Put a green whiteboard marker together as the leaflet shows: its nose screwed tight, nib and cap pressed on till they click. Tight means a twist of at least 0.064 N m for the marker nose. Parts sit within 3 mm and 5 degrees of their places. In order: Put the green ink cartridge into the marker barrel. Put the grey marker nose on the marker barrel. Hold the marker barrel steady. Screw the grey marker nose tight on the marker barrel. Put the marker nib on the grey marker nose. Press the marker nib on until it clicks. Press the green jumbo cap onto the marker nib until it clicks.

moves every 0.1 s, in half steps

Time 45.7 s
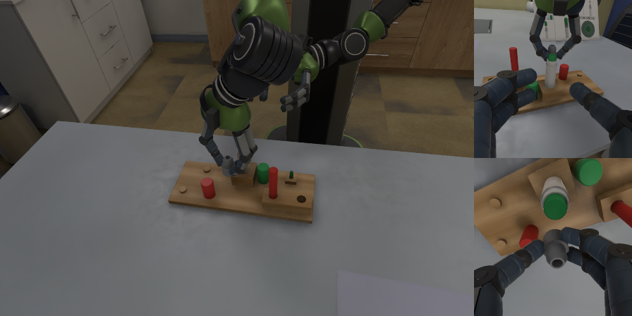C546 R486606350494599489587500450016t500484645i512516646m488518646e503514426 L513597387444515419418500557034t500526645i512475646m488475646e620541460

hold
L499498502
hold
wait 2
R500484503498486499500
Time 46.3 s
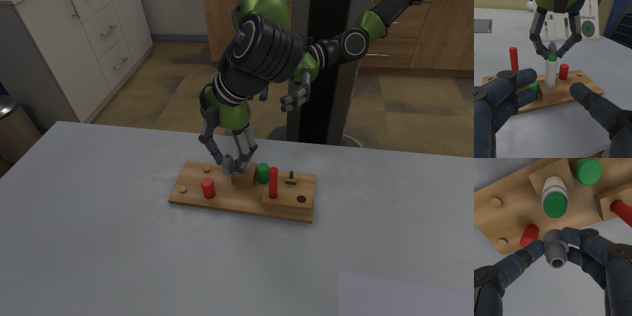C546 R486605350494599490587500450016t500484645i512516646m488518646e503513425 L513598387444516419418500557034t500526645i512475646m488475646e620541460

R500470503498470499500 L498500499
R499458504498460499500 L489510485
R501454506498456499500 L476524469
R502458510498456499500 L458540447
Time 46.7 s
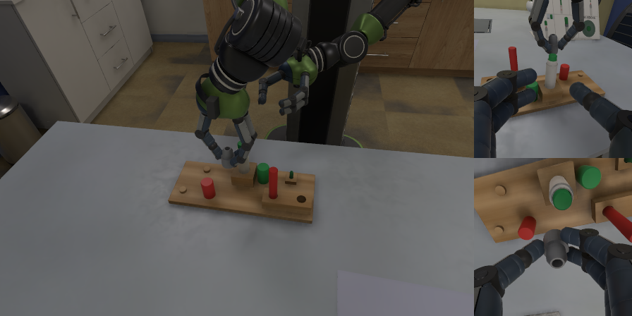C546 R487599350497599488595499468016t500484645i512516646m488518646e503522435 L511599385444515419418500557034t500526645i512475646m488475646e617542458

R507464516500456500500 L448552431
R513472522501456498500 L445552423
R520480529501456498500 L447546427
R523488535498456499500 L455534436
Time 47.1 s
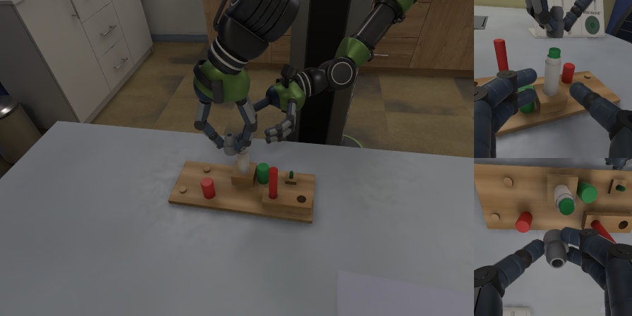C546 R488594353501599488600498494016t500484645i512516646m488518646e503529445 L502608372444515419418500557034t500526645i512475646m488475646e600544448

R525494536498456499500 L461524447
R521502534498456499500 L466516453
R518508528498460499500 L471510460
R513510519498472499500 L479504472
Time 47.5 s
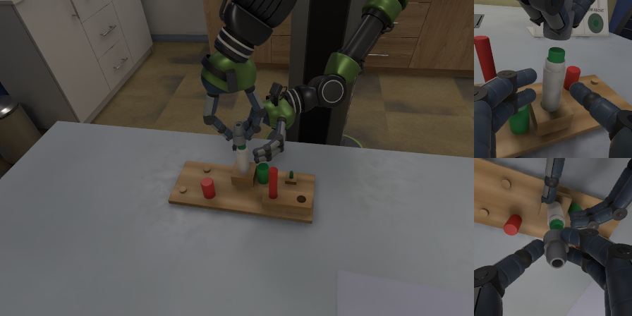C546 R492594358505599488598498520016t500484645i512516646m488518646e503535455 L496612363444515419418500557034t500526645i512475646m488475646e588542438

hold
hold
R500498503
R500498503500500500500
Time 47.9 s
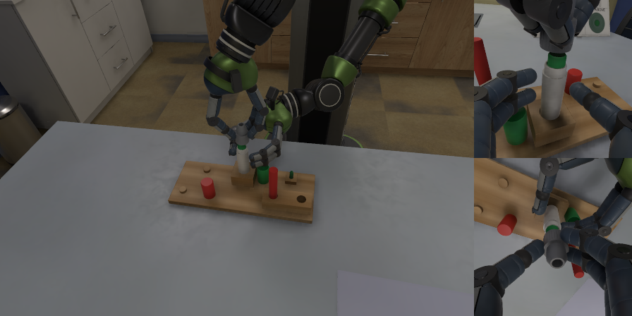C546 R493595359506599488596497526016t500484645i512516646m488518646e503536457 L495612361444516419418500557034t500526645i512475646m488475646e586541436

hold
hold
L500500503
hold
L500498503
hold
L500498503
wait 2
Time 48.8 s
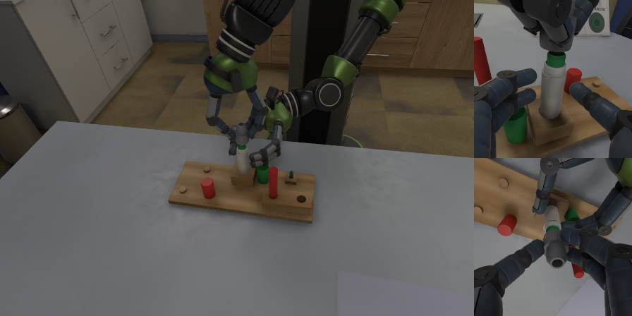C546 R493595360506599488596497526016t500484645i512516646m488518646e503536457 L495612361444516419418500557034t500526645i512475646m488475646e586542436

R499500502503500500500
R497502500504500498500
R497506500504500498500
R499508502
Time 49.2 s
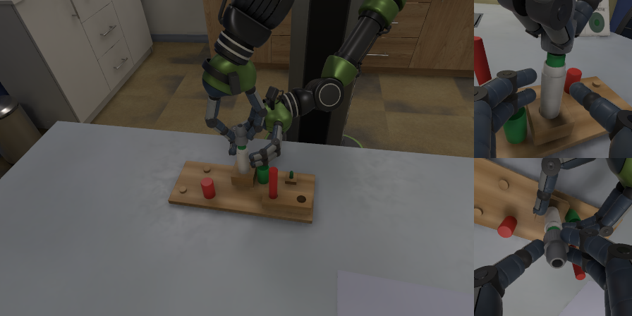C546 R493596359507599491596496526016t500484645i512516646m488518646e503535456 L495612361444516419418500557034t500526645i512475646m488475646e586542436

R500510503
R500512503
R500512503
R502512501
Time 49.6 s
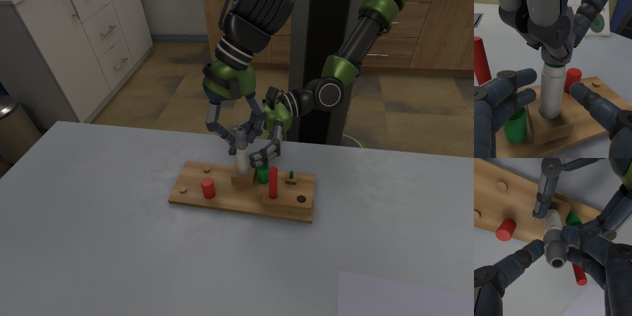C546 R493598360507599491596496526016t500484645i512516646m488518646e503535456 L495612361444516419418500557034t500526645i512475646m488475646e586542436

R500512500
R500512500
R500510503
hold
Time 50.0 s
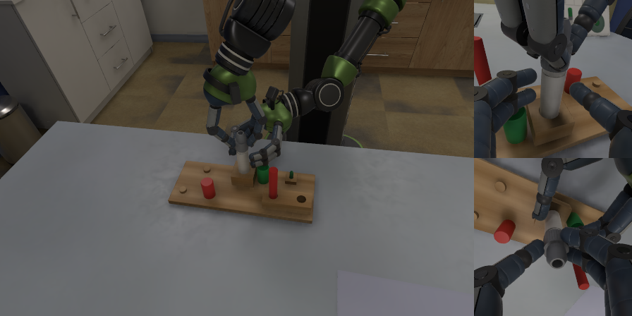C546 R492600359507599491596496526016t500484645i512516646m488518646e503535455 L495612361444516419418500557034t500526645i512475646m488475646e586542436

hold
R502498501
hold
hold
Rt500513495i500488495m500487495
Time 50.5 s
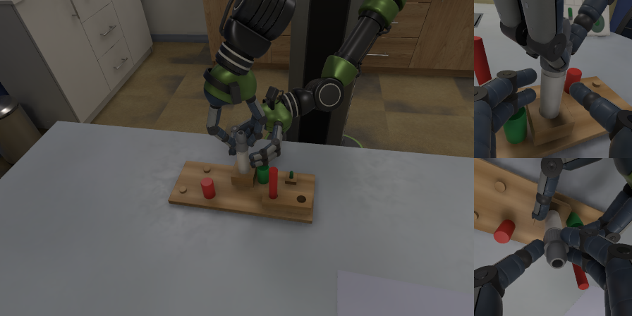C546 R493600359507599491596496526016t500484645i512516646m488518646e503535455 L495612361444516419418500557034t500526645i512475646m488475646e586542436

hold
hold
R500500503 Lt500495500i500504500m500504500
hold
R500500503500502500500 Lt500495500i500504500m500504500
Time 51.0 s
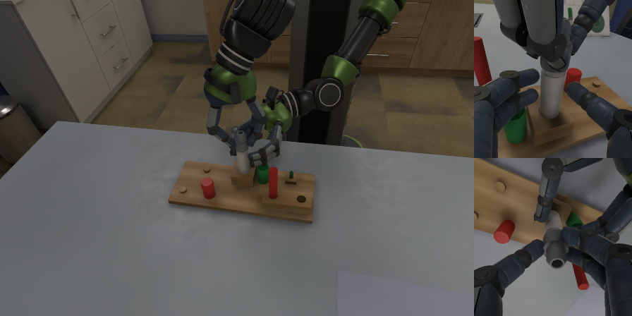C546 R493600359507599491596496526016t500484645i512515646m488518646e503535455 L495612361444516419418500557027t500522645i512478646m488478646e586542436

Lt500495500i500504500m500504500
Lt500495500i500504500m500504500
R500500503500504500500 Lt500495500i500504500m500504500
R500500503500518500500 Lt500499500i500500501m500499500
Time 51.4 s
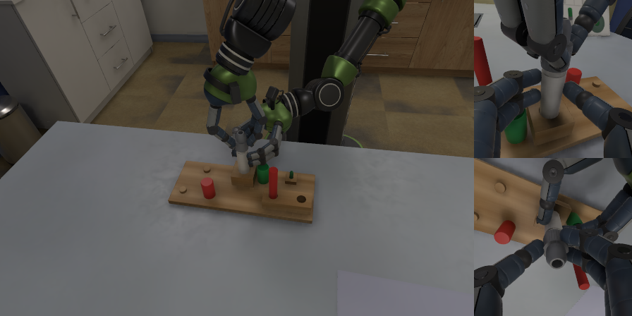C546 R493600359507599490597496524016t500484645i512515646m488518646e503535455 L495612361444516419418500557020t500518646i512481647m488481647e586542436

R500500503500538500500 Lt500494498i500504499m500504499
R502500504501564498500 Lt500488495i500509497m500509497
R503500505501586498500 Lt500484493i500513495m500513496
R505500504502600501500 L502500501
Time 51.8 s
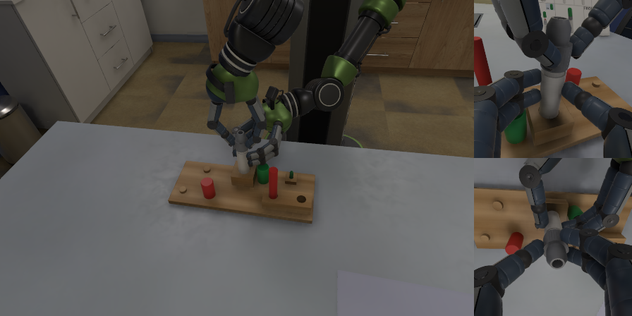C546 R493600360503599489599495485016t500484645i512515646m488518646e503532450 L495612361444516419418500557018t500516645i512482646m488482646e586541436

R505500504502604501500 Lt500485494i500513496m500513496
R505500504502604501500
R505500504501604498500 Li500513495
R503500503501604498500
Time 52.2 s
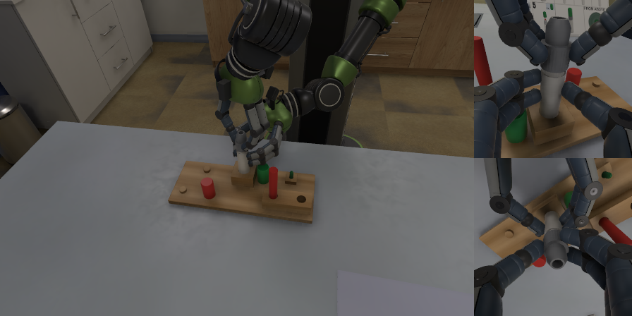C546 R494600360496599489572495430016t500484645i512515646m488518646e504526439 L495612361444516419418500557017t500516645i512482646m488482646e586541436

R503500503501606498500
R503498500501606498500
R503498500501606498500
R503500500501604498500
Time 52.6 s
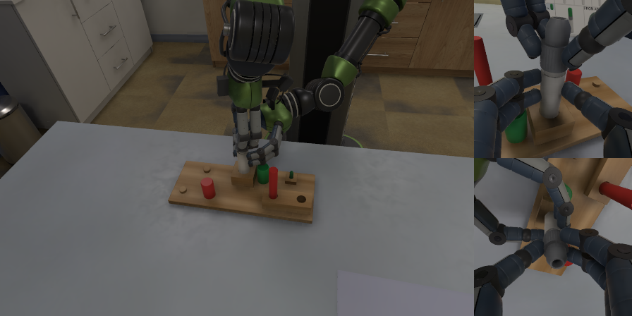C546 R494600360491599494517495401016t500484645i512515646m488518646e502517429 L495612361444516419418500557017t500516645i512482646m488482646e586542436

R503500500500604500500
R503500500500604500500
R500498500500606500500
R500498500501606498500
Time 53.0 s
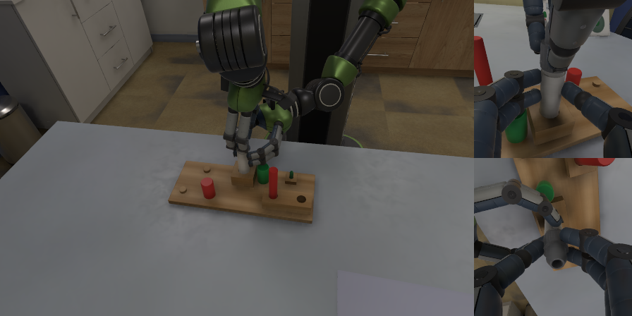C546 R495600359489599500456495410016t500484645i512515646m488518646e498511423 L495612361444516419418500557017t500516645i512482646m488482646e586542436

R498498499500606497500
R500500497498604499500
R498500499498604499500
R498500499498604499500
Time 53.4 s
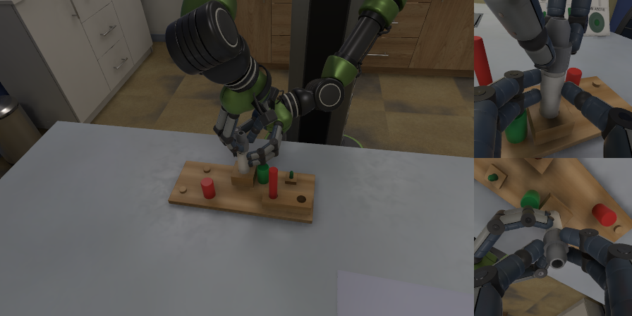C546 R495600359491599507412496453016t500484645i512515646m488518646e494514427 L495612361444516419418500557018t500516645i512482646m488482646e587542436

R498500499498606499500
R498500499500606500500
R496500499500606500500
R496500499498604499500
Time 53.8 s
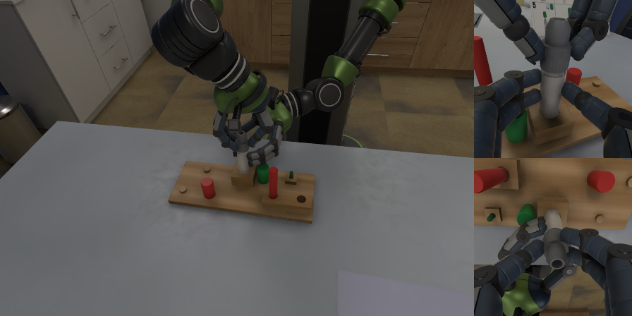C546 R494600358497599511401496515016t500484645i512515646m488518646e492523436 L495612361444516419418500557017t500516645i512482646m488482646e587542436

R497500500497604500500
R496498502497604500500
R496498502499606502500
R496500502499606502500
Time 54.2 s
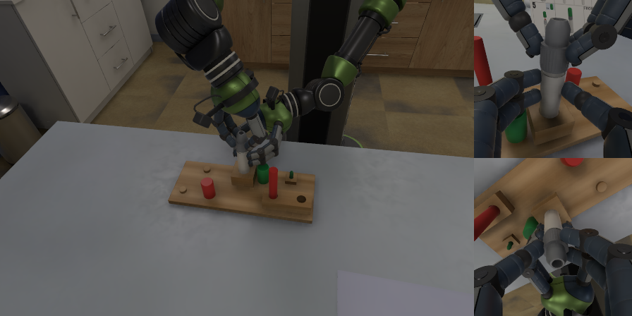C546 R494600358505599511429496570016t500484645i512515646m488518646e493531448 L495612361444516419418500557018t500516645i512482646m488482647e587542436

R496500502499606502500
R496500502499604502500
R495498503499598502500
R497498503499570502500
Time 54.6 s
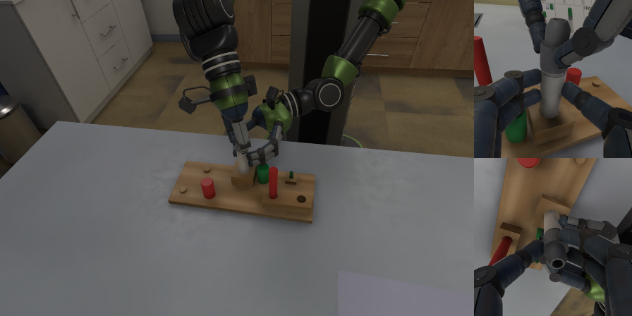C546 R493600358510599506481496598016t500484645i512515646m488518646e496535457 L495612361444516419418500557018t500516645i512482646m488482647e586542436

hold
R500498500499512502500
Lt500486495m500513495
hold
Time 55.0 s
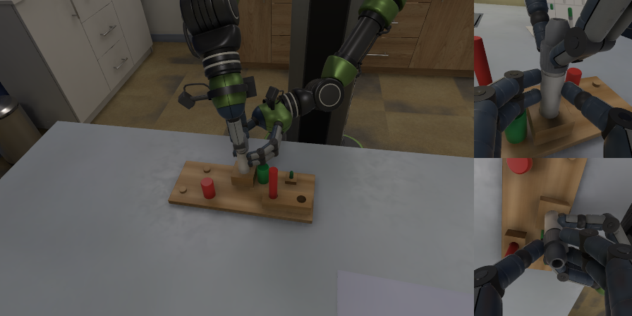C546 R493600358510599505491496599016t500484645i512515646m488518646e496536458 L495612361444516419418500557018t500516645i512482646m488482646e586541436

Rt500510497i500491497m500490497
Rt500503499i500497499m500496499
Rt500499500i500501500m500501500
R500500503t500498500i500502500m500502500
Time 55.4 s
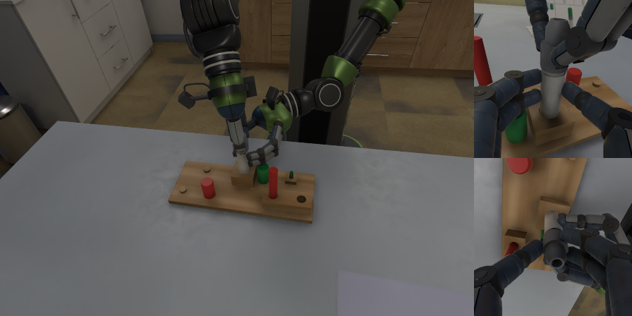C546 R493600358510599505491496599019t500482645i512517646m488519646e496536459 L495612361444516419418500557017t500517645i512482646m488482646e586541436

R502498504499498502500t500497500i500503500m500503500
R505496504494492510500t500496500i500504500m500504500
R508494506489480519500t500495500i500505500m500504500
R508496506490446518500m500502500
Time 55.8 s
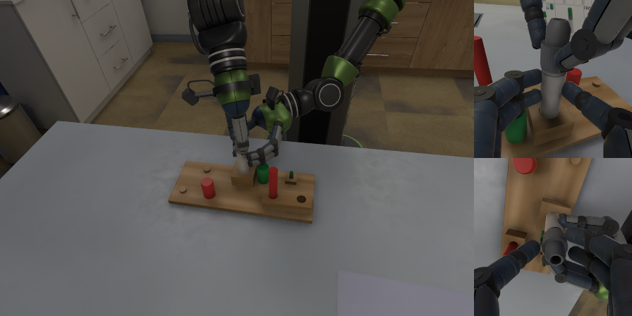C546 R493600359503600501483499599028t500477645i512521646m488523647e497537460 L495612361444516419418500557017t500517645i512482646m488482646e586542436

R505496504494410510500
R502498501497384503500
R500498500498372499500i500501500
R502498501498368499500
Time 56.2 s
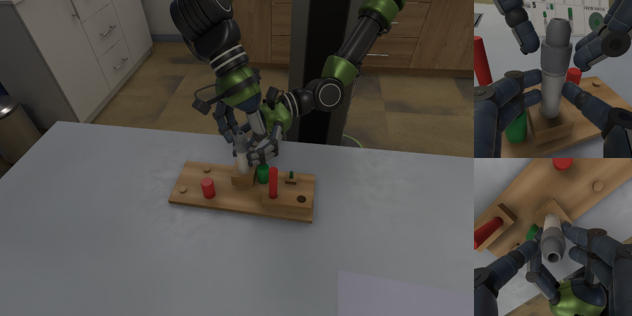C546 R494600359499600500426499567031t500476645i512523646m488524647e495536457 L495612361444516419418500557017t500517645i512482646m488482646e586541436

R502496501500366497500
R503496503500366497500
R503496503501368498500
R502498504501368498500
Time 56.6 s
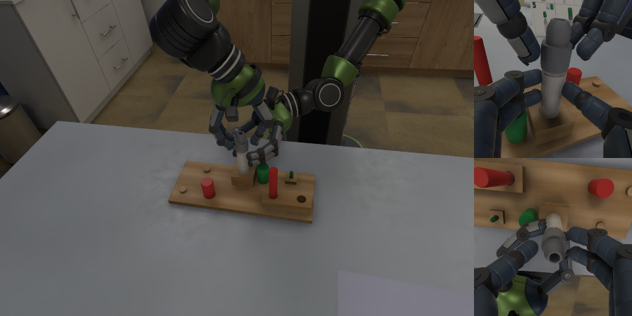C546 R494600359499600499400499494031t500476645i512523646m488524647e492528444 L495612361444516419418500557017t500517645i512482646m488482646e586542436

R500498503501368498500
R499498504503368500500
R499496504502368501500
R501496506502368501500
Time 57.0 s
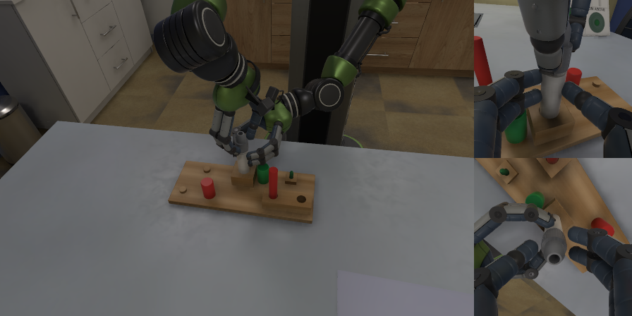C546 R494600359500600499434499425031t500476645i512523646m488524647e492517429 L495612361444516419418500557017t500517645i512482646m488482646e586542436

R501496506502368501500
R501496506502366501500
R499496504502366501500
R499496504502366501500
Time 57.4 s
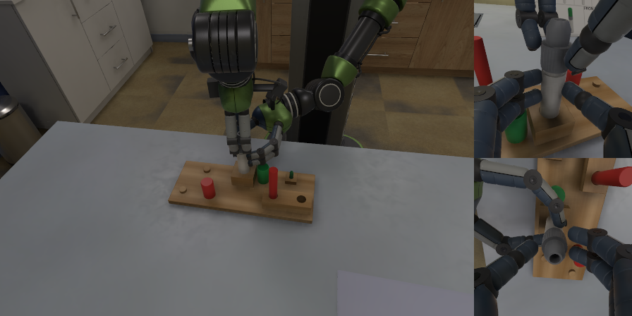C546 R493600359501600499507499400031t500476645i512523646m488524647e497508421 L495612361444516419418500557017t500517645i512482646m488483646e587542436

R497496503500368503500
R497498503500368503500
R499498502499368504500
R499498502497366503500
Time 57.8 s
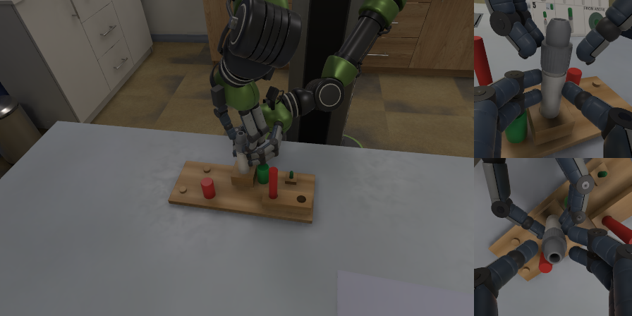C546 R493600359501600500575499434031t500476645i512523646m488524647e503517428 L495612361444516419418500557017t500517645i512482646m488483646e587542436

R499498502497366503500
R499498502499366502500
R499498502497368503500
R500498500497368503500
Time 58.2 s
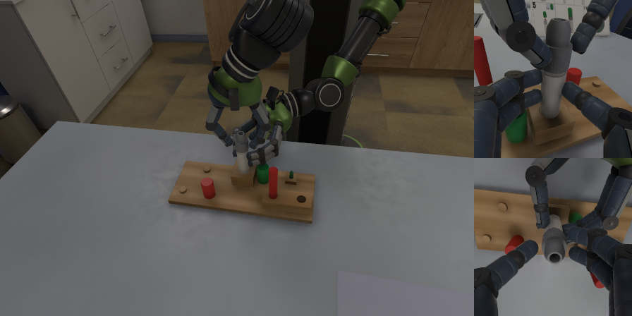C546 R493600359501600501600499508031t500476645i512523646m488524647e504528443 L495612361444516419418500557017t500517645i512482646m488483646e586542436

R500500500496366502500
R500500500497366500500
R500498500497368500500
R501498498497370500500
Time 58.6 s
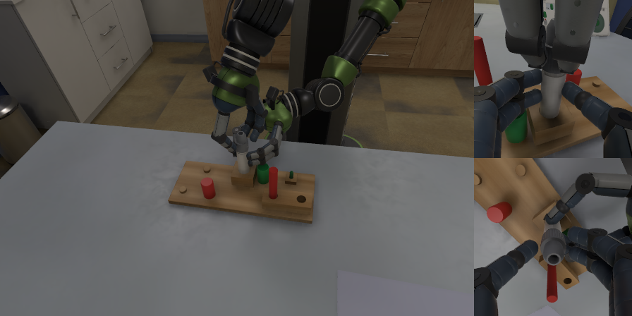C546 R493600359500600502564499576031t500476645i512523646m488524647e502536456 L495612361444516419418500557017t500517645i512482646m488483646e586541436

R501498498496374499500
R501498498496406499500
R501496498496448499500
hold
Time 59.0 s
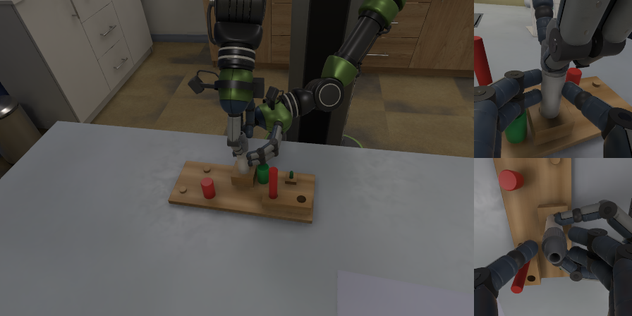C546 R493600358500600500519500598031t500476645i512523646m488524647e500538462 L495612361444516419418500557017t500517645i512482646m488483646e586541436

hold
hold
Rt500502500i500498500m500498500
R500500503t500505500i500495500m500495500
R500500503500502500500
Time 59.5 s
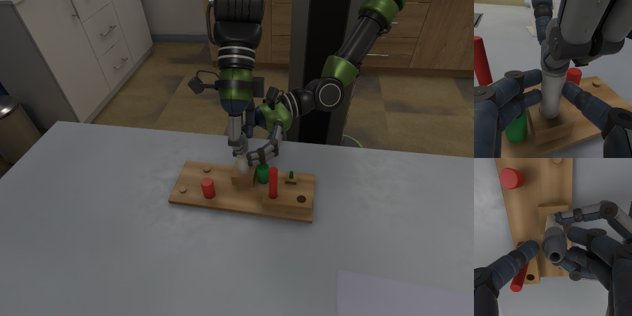C546 R493600358500600500518500598027t500478645i512522646m488522647e500538462 L495612361444516419418500557017t500517645i512482646m488483646e586541436

Rt500505500i500495500m500495500
R500498503500502500500t500505500i500495500m500495500
R502498501500506500500t500499500i500495500m500495500
R499498502500524500500t500501500i500499500m500499500
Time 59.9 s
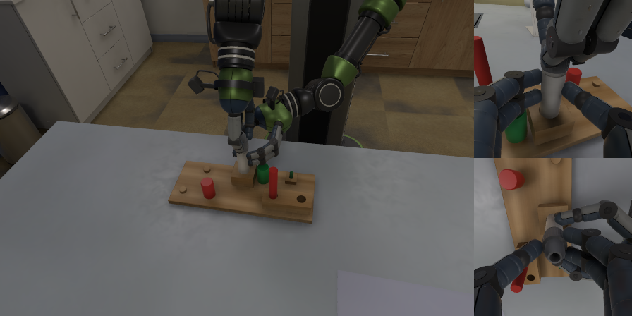C546 R493600359500600500520500598020t500481646i512518647m488517647e500538462 L495612361444516419418500557017t500517645i512482646m488483646e586541436

R499500502500546500500t500508497i500496498m500496498
R499500502500578500500t500515495i500492497m500492497
R500500503500604500500t500517493i500489496m500488496
R499498502500622500500i500489496m500488496
